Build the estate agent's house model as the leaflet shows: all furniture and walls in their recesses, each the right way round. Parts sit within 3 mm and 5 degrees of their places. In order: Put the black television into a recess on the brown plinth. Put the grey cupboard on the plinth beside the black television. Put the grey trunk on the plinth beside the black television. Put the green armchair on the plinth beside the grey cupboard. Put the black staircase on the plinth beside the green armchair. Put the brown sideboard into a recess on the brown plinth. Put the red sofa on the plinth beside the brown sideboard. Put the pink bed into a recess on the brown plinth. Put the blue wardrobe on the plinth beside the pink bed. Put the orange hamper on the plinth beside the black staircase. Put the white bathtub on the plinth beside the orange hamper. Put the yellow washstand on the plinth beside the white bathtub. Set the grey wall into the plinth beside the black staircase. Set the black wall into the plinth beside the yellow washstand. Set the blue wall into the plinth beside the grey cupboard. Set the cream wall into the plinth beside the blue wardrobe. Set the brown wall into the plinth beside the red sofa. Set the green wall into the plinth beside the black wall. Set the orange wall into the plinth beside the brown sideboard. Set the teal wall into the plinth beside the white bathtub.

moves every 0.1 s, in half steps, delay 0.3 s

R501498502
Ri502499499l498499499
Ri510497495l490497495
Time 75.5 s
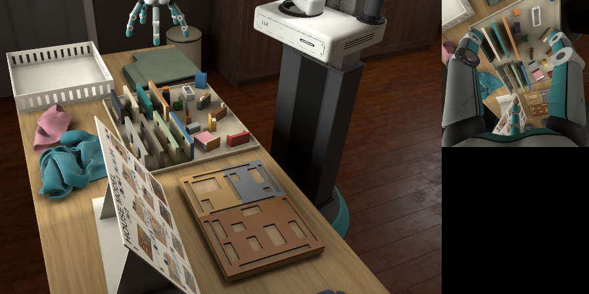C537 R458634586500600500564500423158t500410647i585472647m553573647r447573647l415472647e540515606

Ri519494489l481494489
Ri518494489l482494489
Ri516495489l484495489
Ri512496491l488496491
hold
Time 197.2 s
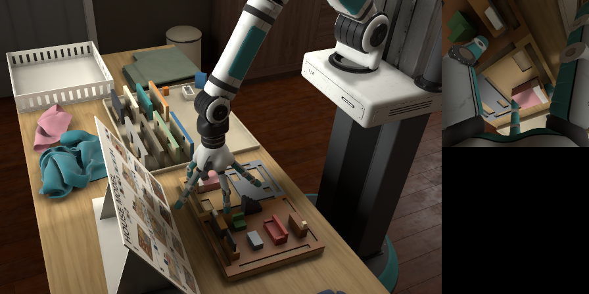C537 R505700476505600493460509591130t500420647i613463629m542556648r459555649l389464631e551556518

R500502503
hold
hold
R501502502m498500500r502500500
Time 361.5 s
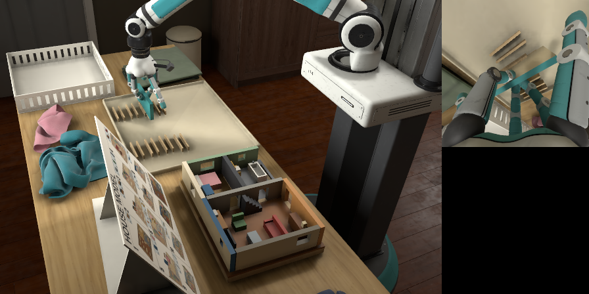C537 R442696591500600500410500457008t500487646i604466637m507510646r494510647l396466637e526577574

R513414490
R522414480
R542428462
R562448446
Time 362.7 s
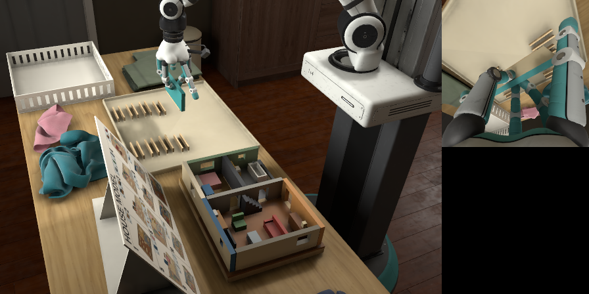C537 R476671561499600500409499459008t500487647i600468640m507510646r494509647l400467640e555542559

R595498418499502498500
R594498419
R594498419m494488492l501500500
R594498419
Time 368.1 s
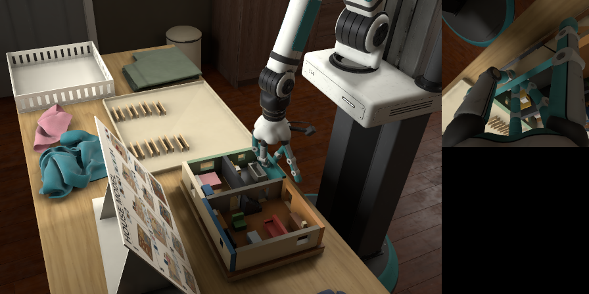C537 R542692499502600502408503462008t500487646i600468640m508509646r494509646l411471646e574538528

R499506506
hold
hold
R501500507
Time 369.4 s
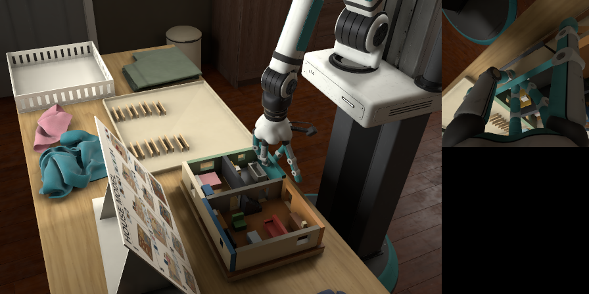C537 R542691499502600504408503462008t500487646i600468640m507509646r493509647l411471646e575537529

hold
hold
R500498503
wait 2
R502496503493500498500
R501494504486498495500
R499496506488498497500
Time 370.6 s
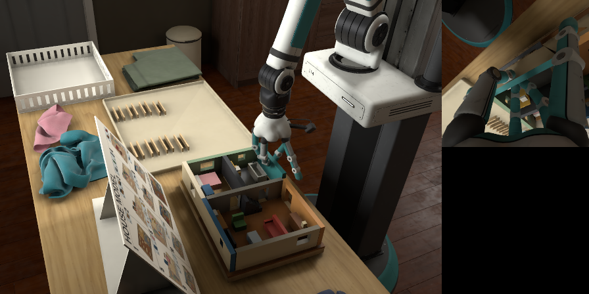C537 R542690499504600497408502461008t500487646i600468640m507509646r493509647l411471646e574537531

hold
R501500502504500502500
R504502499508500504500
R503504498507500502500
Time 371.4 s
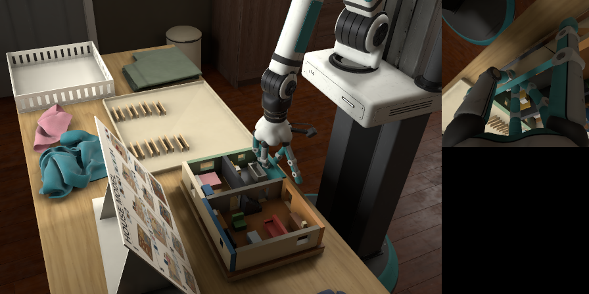C537 R543693498501600502408502461008t500487646i600468640m507509646r493509647l411471646e574538528

R501502502t500514492m497491495r503491495
Rt500505498m499497499r501496499
Rt500499500m501500500r499500500
R501500502m501501500r499500500
R501498502t500499499r499501499
R501496504
R501494504t500498499m502502499r498502499
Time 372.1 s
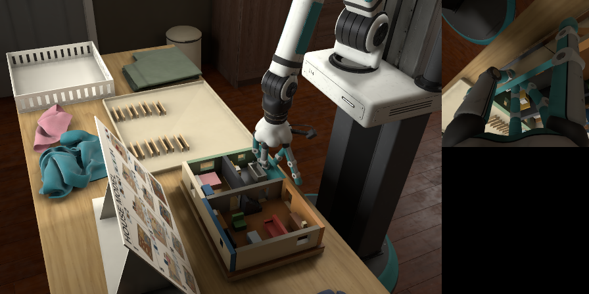C537 R543693498501600502408502461011t500485647i600468640m508510646r493510647l411471646e574538527

R501492502t500494500i504499497m504506500r495507500l492497496
R501488502t500490500i507498495m506508500r493509500l487495492
R504482505t500489500i507498495m507510501r493510500l484494489
R511462511t500489500i507497494m507510501r493510501l485495489
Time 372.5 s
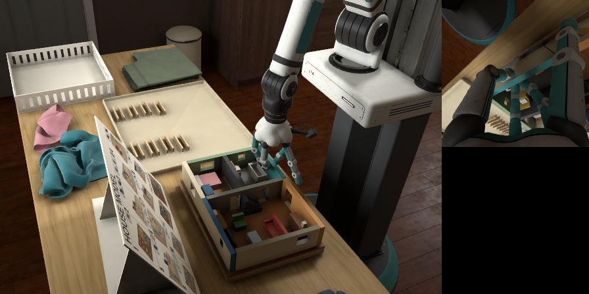C537 R543692498501600502408502461017t500482646i600468640m509512646r491512646l409471645e574538528

R520442520t500489500i505498495m507510500r493510500l489496491
R531428529t500489500m507510500r493510500l493498494
R535424531t500489500i504499497m507510500r493510500
R524426521t500489500i503499497m507510500r493510500
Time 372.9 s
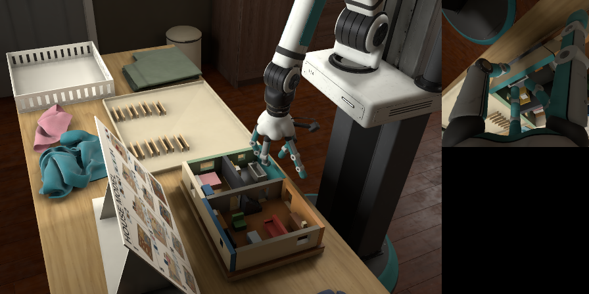C537 R545684500501600502408502461045t500468646i607465634m517524646r482524647l391464633e581533535

R511436511t500489500m507510500r493510500l499500499
R505456506t500489500i504499497m507510500r493510500
R500476503t500489500i503499497m507510500r493510500
R498490501t500489500m507510500r493510500
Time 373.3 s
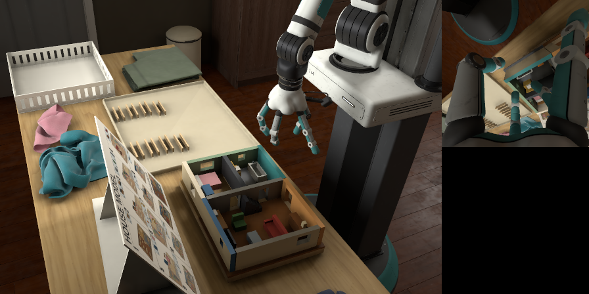C537 R550668505500600502408501461073t500454646i607465635m526535646r474536646l388464630e597528550

Rt500489500i504499497m507510500r493510500
Rt500489500i503499497m507510500r493509500
Rt500489500m507510500r493509500
Rt500489500i504499497m507510500r493509500
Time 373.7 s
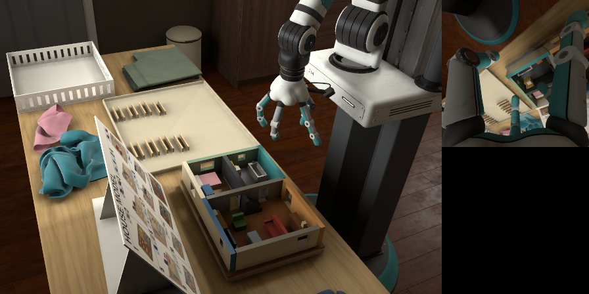C537 R550665505501600502408502461101t500440647i606466635m534547647r466547647l388464629e599528552

Rt500488500i503499497m507509500r493510500
Rt500491500m507509500r493510500
Rt500490500i504499497m507509500r493510500
Rt500490500i504499497m507509500r493509500
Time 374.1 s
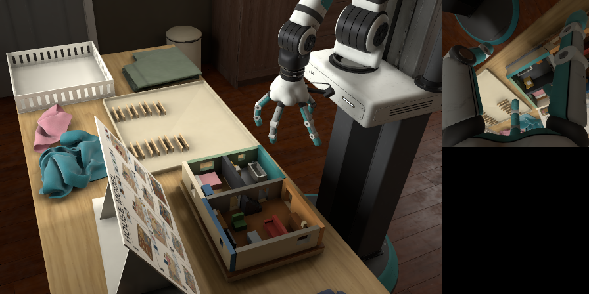C537 R550665505501600502408502461130t500426647i607465634m542559647r458558647l388464629e599528552

Rt500492501m506508500r494508500
Ri504498497
Rt500497500i504498496
Ri503499497
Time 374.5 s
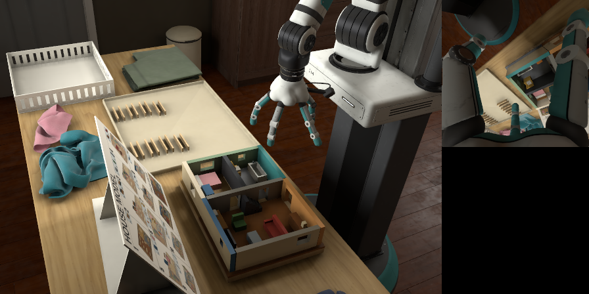C537 R550665505501600502408502461158t500413647i609465633m551570647r448571647l388464629e599528552

hold
hold
Ri502499498
hold
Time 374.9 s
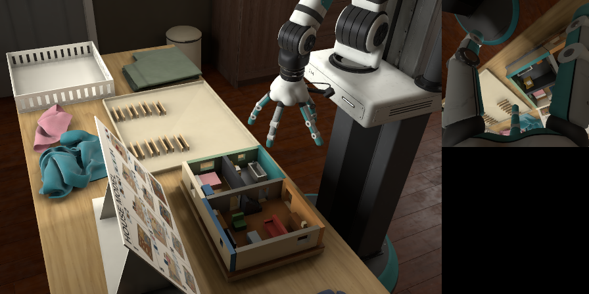C537 R550665505501600502408502461158t500410647i611464631m553573647r447573647l388464629e599528552

hold
Ri501500499
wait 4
Ri502499498
hold
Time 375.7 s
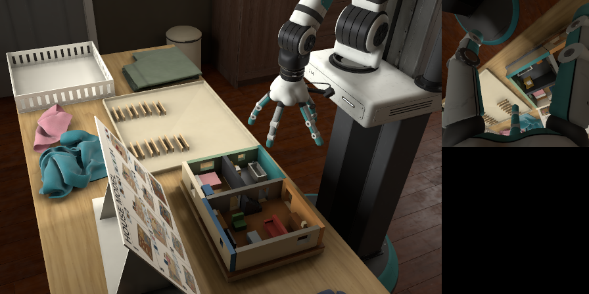C537 R550665505501600502408502461158t500410647i612464631m553573647r447573647l388464629e599528552

done
